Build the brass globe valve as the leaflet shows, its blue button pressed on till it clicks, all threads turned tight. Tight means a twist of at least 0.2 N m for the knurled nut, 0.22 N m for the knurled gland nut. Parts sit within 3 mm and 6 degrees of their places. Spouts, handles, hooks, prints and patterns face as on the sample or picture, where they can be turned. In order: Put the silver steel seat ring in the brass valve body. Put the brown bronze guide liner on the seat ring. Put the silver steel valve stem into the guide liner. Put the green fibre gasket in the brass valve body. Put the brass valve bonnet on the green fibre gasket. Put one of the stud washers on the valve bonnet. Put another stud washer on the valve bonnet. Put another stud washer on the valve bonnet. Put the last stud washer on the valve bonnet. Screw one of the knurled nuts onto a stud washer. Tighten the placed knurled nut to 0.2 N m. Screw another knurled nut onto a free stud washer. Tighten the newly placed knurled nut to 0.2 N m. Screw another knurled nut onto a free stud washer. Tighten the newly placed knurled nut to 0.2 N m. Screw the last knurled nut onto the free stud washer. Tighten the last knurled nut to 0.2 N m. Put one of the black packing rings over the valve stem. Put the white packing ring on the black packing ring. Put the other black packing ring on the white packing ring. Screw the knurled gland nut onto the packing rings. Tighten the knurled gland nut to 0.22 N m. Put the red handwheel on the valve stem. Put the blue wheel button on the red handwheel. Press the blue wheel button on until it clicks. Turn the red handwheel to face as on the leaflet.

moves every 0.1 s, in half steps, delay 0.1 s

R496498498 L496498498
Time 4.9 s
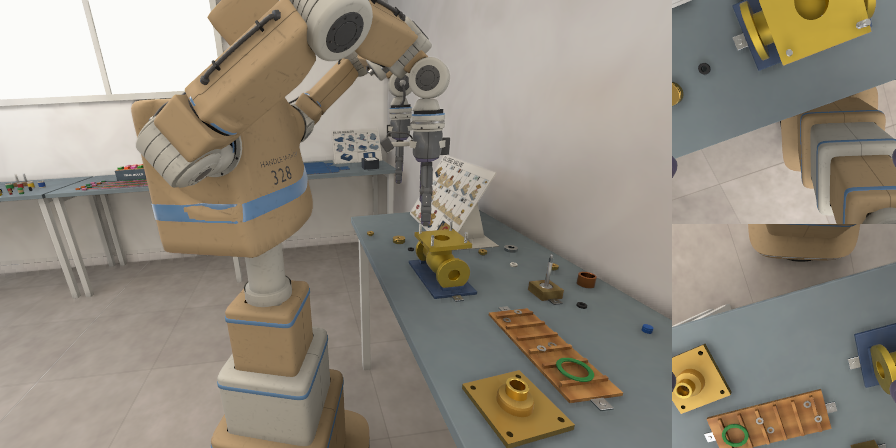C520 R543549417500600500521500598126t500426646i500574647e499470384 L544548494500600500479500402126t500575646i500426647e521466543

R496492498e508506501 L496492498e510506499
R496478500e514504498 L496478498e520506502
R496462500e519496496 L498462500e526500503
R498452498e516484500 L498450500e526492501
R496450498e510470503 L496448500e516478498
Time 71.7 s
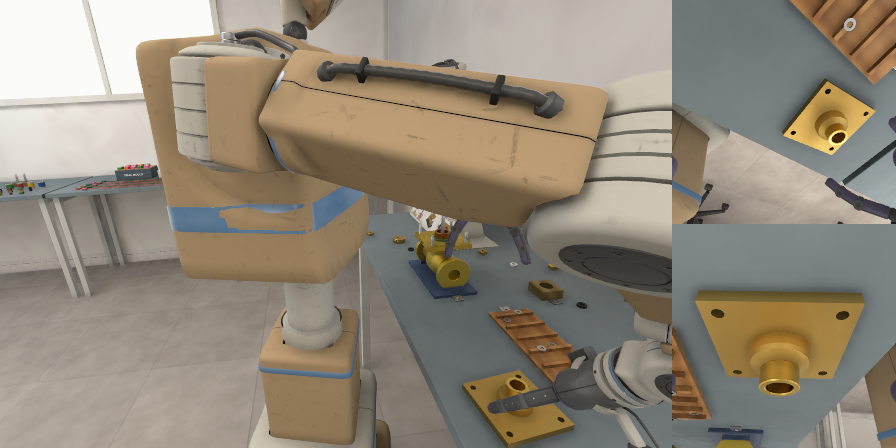C520 R573607353486579559402499478126t500426646i500574646e539511298 L572574408491592462578483440126t500575646i500426647e569490486

L491544457487466509500
L491544457487464509500
L493546459489464509500
L493546457489466509500
L493544457489466509500
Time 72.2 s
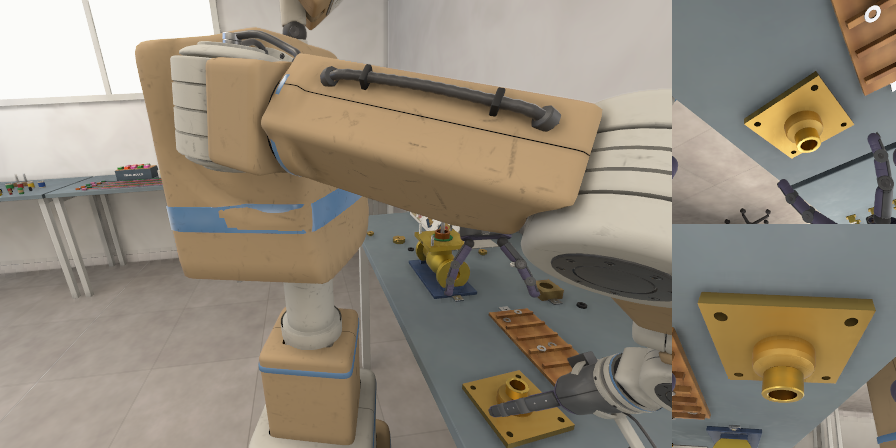C520 R573608353486579560403500477126t500426646i500574646e539513299 L570587396497587451594486469126t500575646i500426647e570505482

L491546457489466509500e493554475
L491546457489464509500e491554475
L493544457489464509500e487556474
L493544457489466509500e483558476
L493542459489468507500e481556474
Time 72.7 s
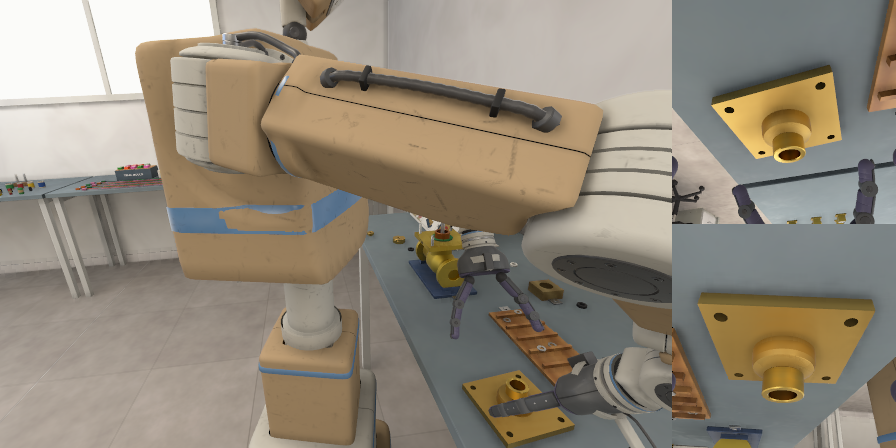C520 R574608353486579560403500477126t500426646i500574646e539513299 L569600383506582444600494502126t500575646i500426647e568520475

L492538465489470507500
L493528475491478505500
L496516483496486504500
L497506494
L498500498498498500500
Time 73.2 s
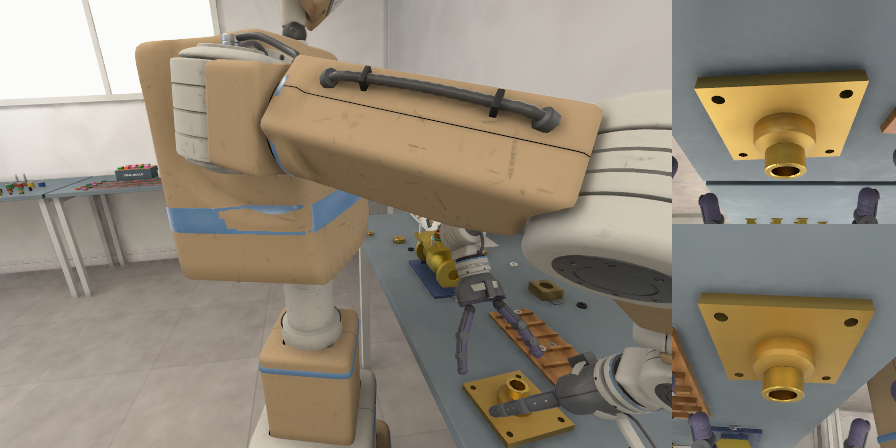C520 R573608353486579560403500477126t500426646i500574646e539513299 L568608375513579440597500522126t500575646i500426647e564531470

L498498502
hold
hold
hold
R498516502 L498516502
R498536502 L498534502
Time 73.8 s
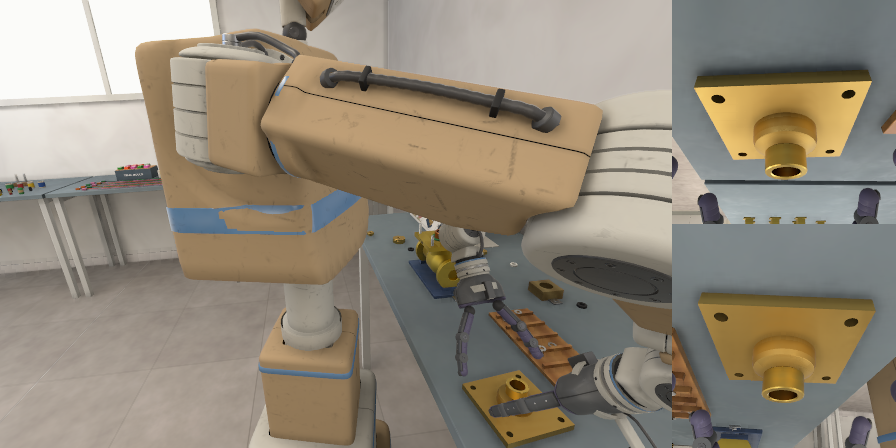C520 R573608353486579560403500477126t500426646i500574646e539513299 L568608375514579440597500523126t500575646i500426647e563532470

R496550502 L498548502500500498500
R496552502500500500500 L498550502
R496540502 L498538502
R498524502 L498522502
R498508502 L498510504
